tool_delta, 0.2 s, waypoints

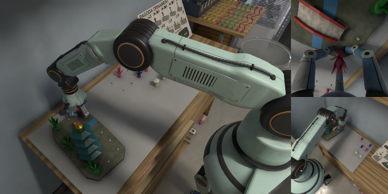R -289 710 531, 4 100 -1, -72 3 69, 35, tips 0 -26 147, 22 13 146, -22 12 146. Base. Camera 1516, 0 75 66, 100 0 0

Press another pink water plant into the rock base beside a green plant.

R500500500500500500503t500499500i502501500m498501500 B500500500
